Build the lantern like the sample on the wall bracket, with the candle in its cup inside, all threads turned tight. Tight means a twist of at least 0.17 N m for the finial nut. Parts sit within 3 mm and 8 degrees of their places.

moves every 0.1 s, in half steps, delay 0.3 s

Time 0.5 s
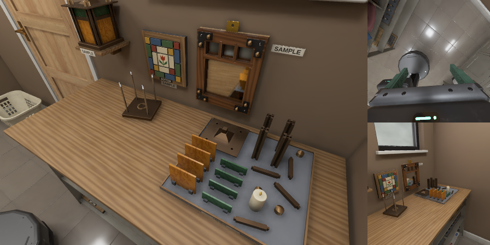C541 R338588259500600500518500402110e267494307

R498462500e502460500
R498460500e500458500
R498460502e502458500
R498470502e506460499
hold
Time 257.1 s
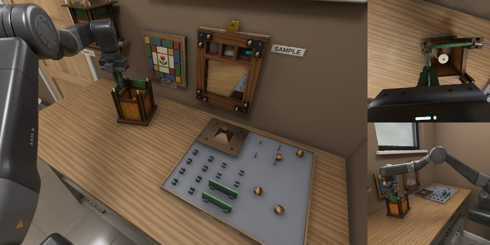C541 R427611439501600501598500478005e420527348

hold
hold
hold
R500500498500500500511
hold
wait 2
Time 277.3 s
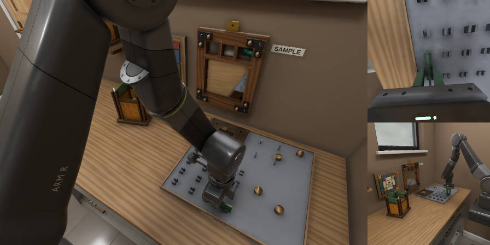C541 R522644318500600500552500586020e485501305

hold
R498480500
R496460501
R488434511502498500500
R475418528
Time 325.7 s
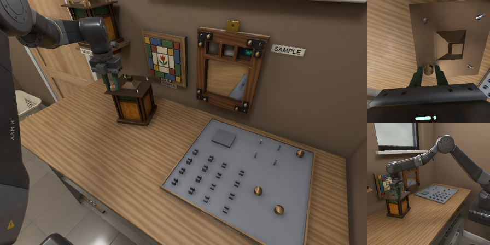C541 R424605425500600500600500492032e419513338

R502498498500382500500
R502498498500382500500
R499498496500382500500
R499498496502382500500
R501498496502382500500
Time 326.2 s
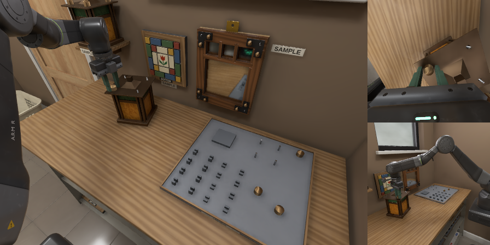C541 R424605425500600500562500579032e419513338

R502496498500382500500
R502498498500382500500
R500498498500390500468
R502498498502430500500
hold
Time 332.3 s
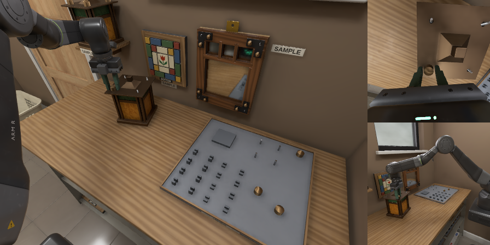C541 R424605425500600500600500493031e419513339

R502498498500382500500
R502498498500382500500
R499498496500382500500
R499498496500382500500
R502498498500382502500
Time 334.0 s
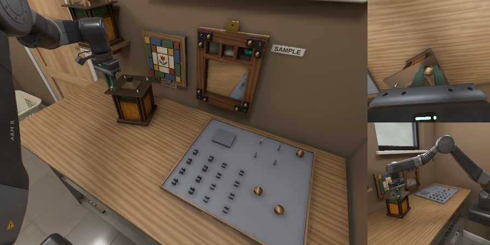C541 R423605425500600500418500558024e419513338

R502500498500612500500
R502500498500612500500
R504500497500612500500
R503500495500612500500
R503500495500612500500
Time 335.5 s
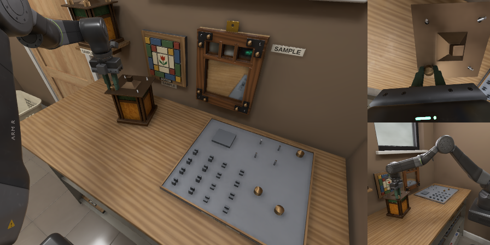C541 R424605426500600500599500484024e419513338

R499500494500612502500
R499500494500610502500
R499500496500604502500
R499500496500596500500
R499500496500586500500
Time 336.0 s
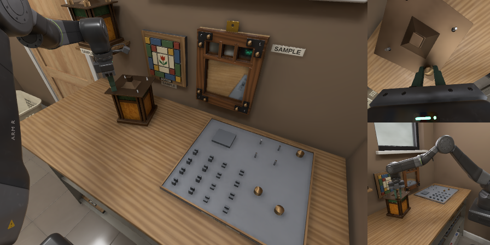C541 R424605425500600500528500404024e419513338

R499500496500580500500
R499500496500574502500
R501498496500568500500
R501498496500562500500
R499498496500554500510
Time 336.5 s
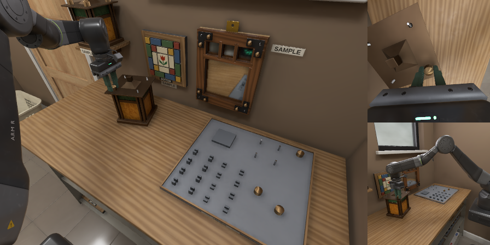C541 R424605425500600500447500415024e419513338

R499498496500534500507
R499498496500514500500
hold
R502498498
hold
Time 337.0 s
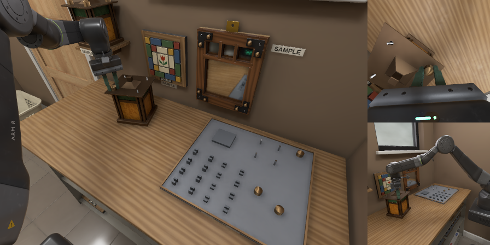C541 R424606425500600500413500451024e419513338

hold
hold
R499482496
R499462496
R502434498
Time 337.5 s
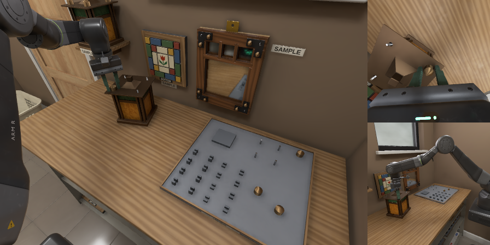C541 R424606425500600500412500452032e419513339

R502418498
R502422498
R499442496
R500474498
R502502498
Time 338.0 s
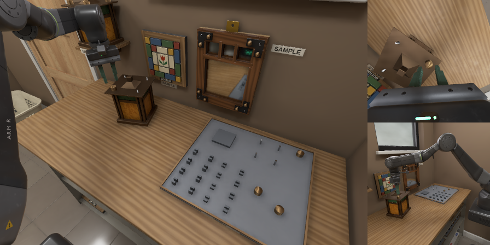C541 R424596425500600500412500452032e420509336

R502520498
R502524498
R501514496
hold
hold
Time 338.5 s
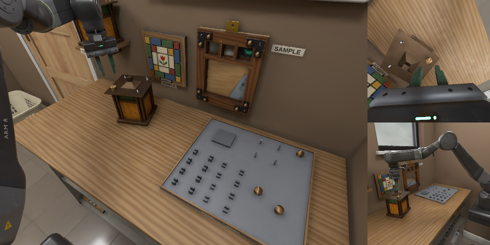C541 R424588425500600500412500452032e420508335

R500498498
hold
hold
hold
hold
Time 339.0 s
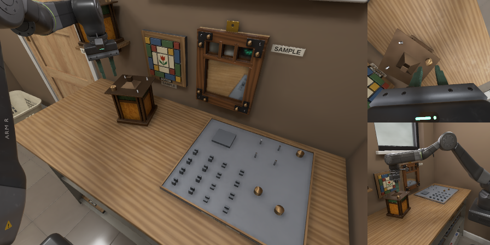C541 R424591425500600500412500452032e420509335

R500498498
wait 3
R501498496 B500497500
B500487500
B500472500
B500457500
B500447501
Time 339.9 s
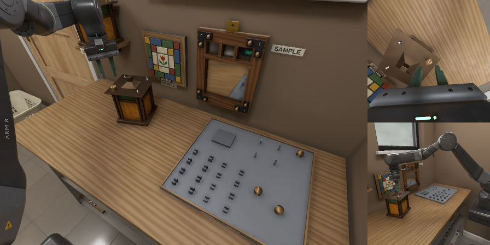C541 R424591425500600500412500452032e420509335

B500442501
B499441501
B499444500
B500450500
B500461500
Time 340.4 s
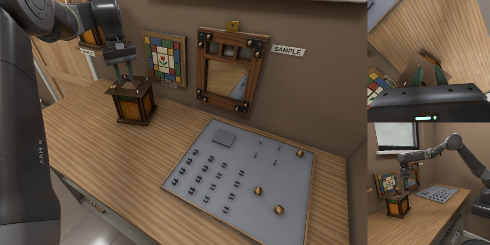C541 R446591412500600500412500452032e439509323

B500475501
hold
hold
hold
hold
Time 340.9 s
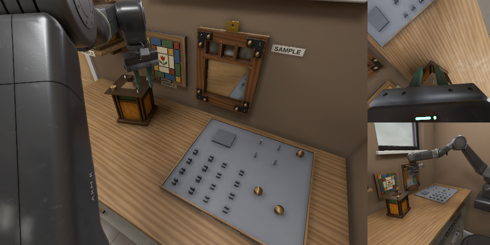C541 R464590401500600500412500452032e460509311

hold
hold
hold
hold
hold
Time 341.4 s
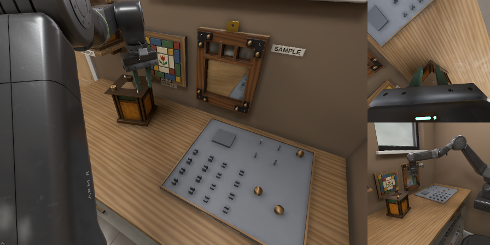C541 R463591401500600500412500452032e459509311

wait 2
R501480496500498500506
R507464494500496500500
R531460490500486500500
R560470484500474500500
R591494475500462500500
R612518469500452500500
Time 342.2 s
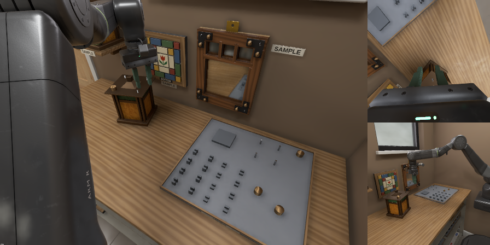C541 R463587401500600500413500451032e460508310

R622534469500448500500
R622540469500446500500
R622540467500442500500
R622540467500440500500
R624540466500438500500
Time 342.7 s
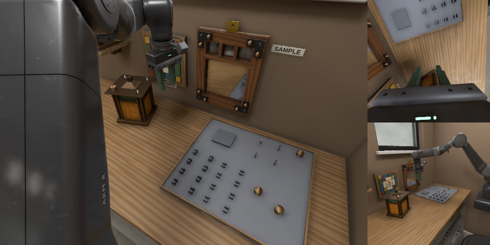C541 R485587396500600500433500426038e471504307

R624540466500436500500
R622540469500434500500
R622540469502434498500
R622540469502434498500
R622540467500434500500
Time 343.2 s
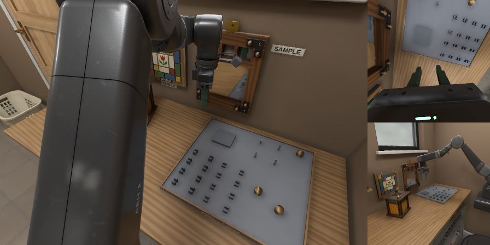C541 R521599387499600500487500401038e488506308

R622540469500436500500
R622540469500438498500
R622540469500440498500
R622540467500442500500
R622540469502446500500
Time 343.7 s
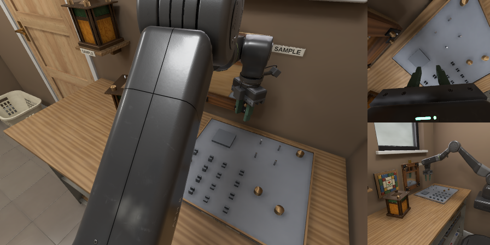C541 R554611379499600500546500411038e506514309

R620542469502450498500
R618544469500454498500
R612546471500458500500
R591550475500470500500
R566552482500482498500
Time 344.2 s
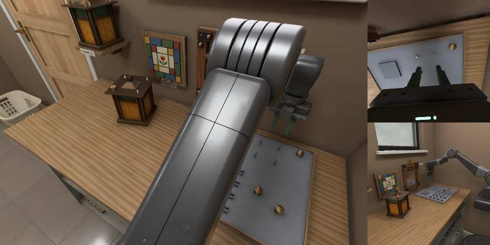C541 R587622371500600500584500445038e525530310

R535542491
R513530495
R502512498
hold
hold
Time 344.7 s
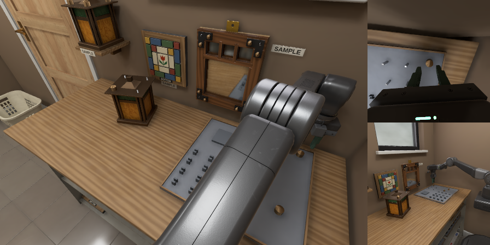C541 R609635366500600499594500467038e539552309

hold
hold
hold
R496498501
hold
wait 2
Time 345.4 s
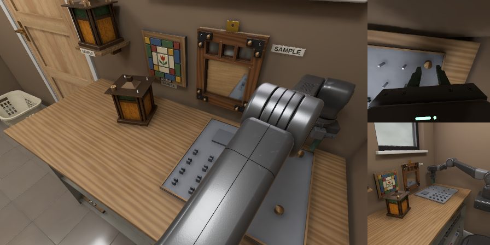C541 R609637366500600500594500466038e539553310

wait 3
R497508496502498500500
R497518495502496500500
R497532496
R498540498
R498534498
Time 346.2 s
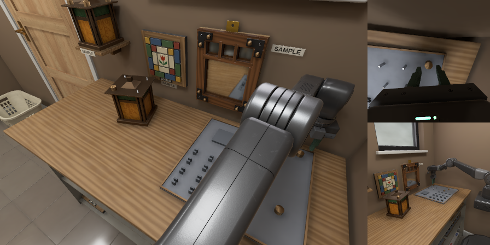C541 R609638366500600500594500467038e539553310

R498520498
R498508498
R498502498
R498500498
R498498498500500500462
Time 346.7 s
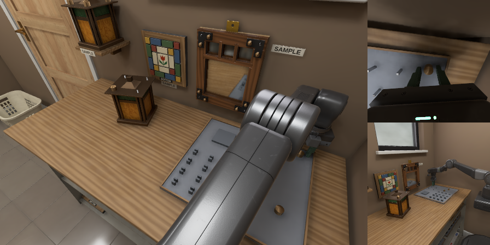C541 R609646365500600500595500468038e540557310

hold
hold
hold
hold
hold
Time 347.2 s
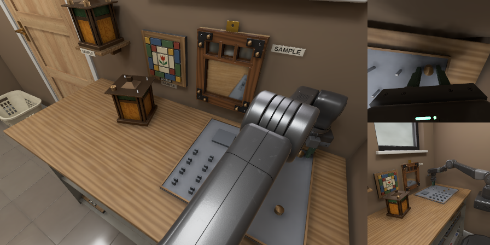C541 R609647365500600500595500468038e540557310

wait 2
R498484498
R498466498
R495436497
R490416490
R474416475
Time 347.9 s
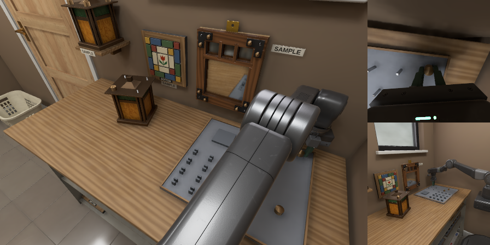C541 R609646365500600500595500468024e540557310

R461438461
R459474461
R467506468
R480522482
R492520491
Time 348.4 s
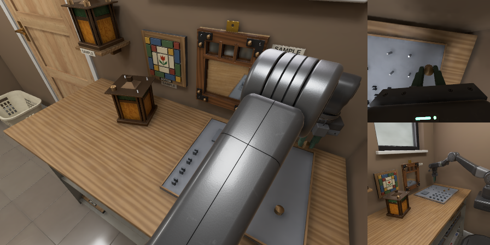C541 R604628361500600501595500468024e536537306

R498512498
hold
hold
hold
B500503500
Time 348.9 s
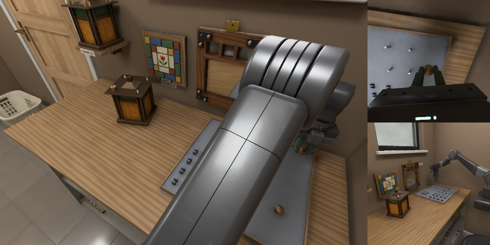C541 R600632357500600500595500468024e534532304

B500512500
B500524499
B500537499
B501547500
B501555500
B501561499
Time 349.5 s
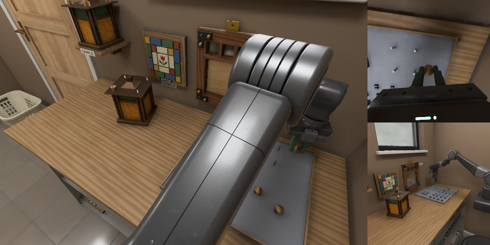C541 R596632359500600501595500468024e530532307

B500565499
B500565499
B500563499
B501558499
B501552499
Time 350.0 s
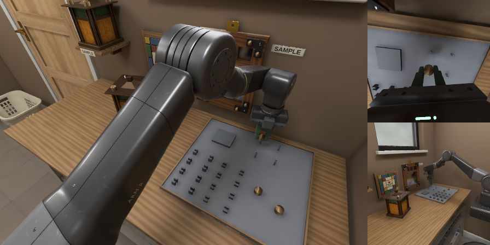C541 R567632376500600500595500468024e505532322

B500543500
B500532500
B500519500
hold
hold
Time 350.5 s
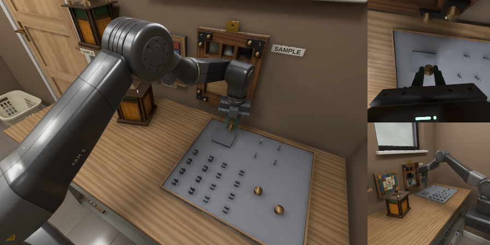C541 R544632390500600500595500468024e480533337

hold
hold
hold
hold
hold
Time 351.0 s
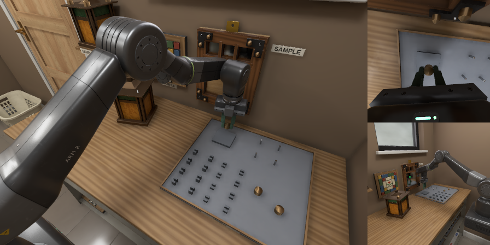C541 R542632391500600500595500467024e476533339

hold
hold
hold
R500498498
hold
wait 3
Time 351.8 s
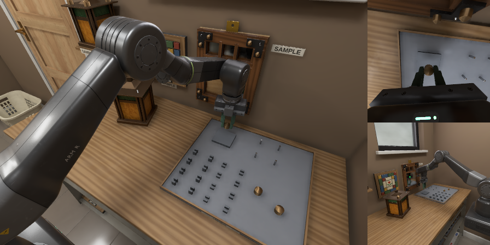C541 R542632391500600500595500467024e475533339

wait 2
R498482498500498500500
R492464502500492500500
R472444514500478500500
R451434531500464500500
R431438543500452500500
R418448550500442500500
R413458553500436500500
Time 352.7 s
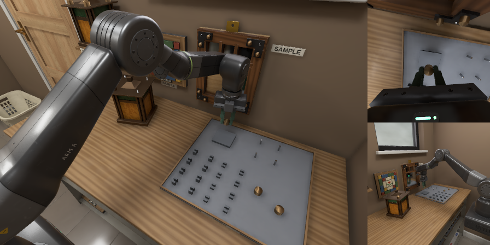C541 R540626392500600500597500475024e473529339

R413462553500436500500
R417464552500438500500
R421464551500438500500
R422466549500436500500
R422468547500436500500
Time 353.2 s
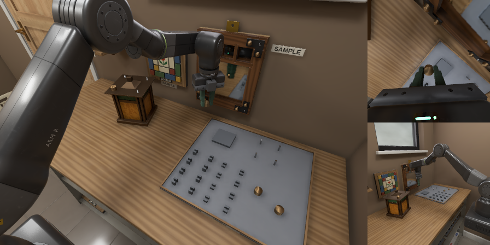C541 R519613406500600500596500527024e460520342

R422468547500438500500
R422466549500438500500
R422466549500436500500
R420466549500436500500
R415464552500438502500
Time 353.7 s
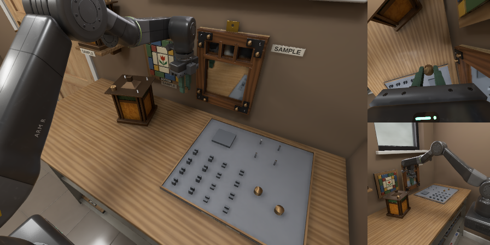C541 R498604419500600500565500576024e448517346

R411462555500438502500
R408462558500438500500
R408468558500442500500
R418484550502456500500
R436502538502472502500
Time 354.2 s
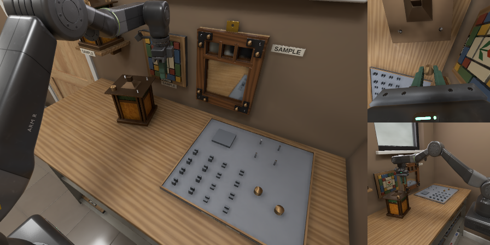C541 R476595434500600499511501599024e436518352

R464514522500488502500
R485520507
R498512498500500500500
hold
hold
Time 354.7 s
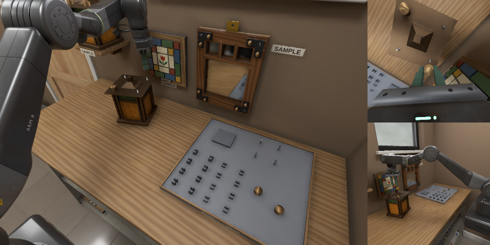C541 R457593446500600500477500597024e427526358

R500498498
hold
hold
hold
hold
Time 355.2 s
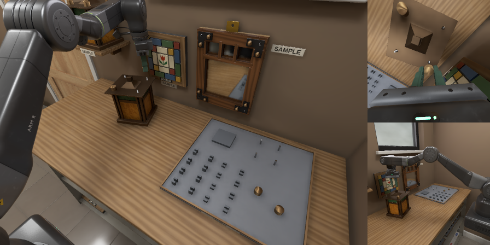C541 R456594446500600499476501597024e426526359

hold
hold
R503498495
R505498495
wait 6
R498510498502500500500
R498522498
R498530498
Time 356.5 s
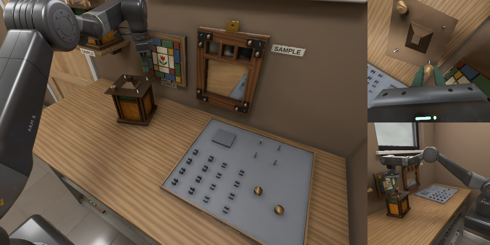C541 R457594446500600499477501597024e427526359

R498530498
R500524498
R502514498
R501510496
R499510496
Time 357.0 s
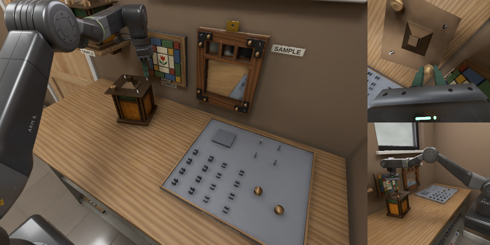C541 R456601446500600500477500597024e426527359

R500510498
R500506498
R499502496
hold
hold
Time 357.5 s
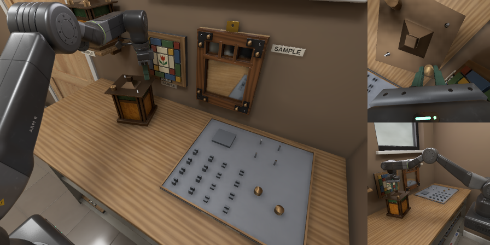C541 R456604446501600500477500597024e426528360

R499502496500548502500
R499502496500594502500
R499502496500614502500
R499502496500616500500
R499502496500618500500
R499502496500618500500
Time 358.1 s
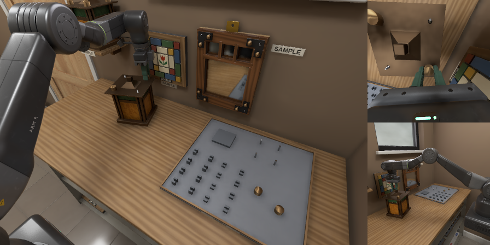C541 R456605446500600500520500598024e426528360

R499502496500618500500
R499502496500616502500
R499502496500616502500
R497502496500618500500
R497502496500618500500
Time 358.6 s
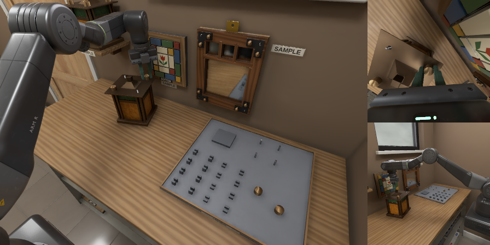C541 R456605446500600500596500529024e426528360

R497502496500618502500
R497502496500616502500
R497502496500616502500
R497502496500618502500
R497502496500618502500
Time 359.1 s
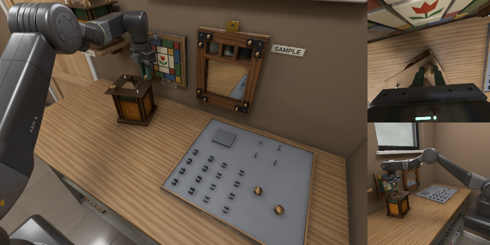C541 R456605446500600500571500430024e426528360

R497502496500616502500
R497502496500616502500
R497502496500618500500
R497502496500618500500
R497502496502618500500
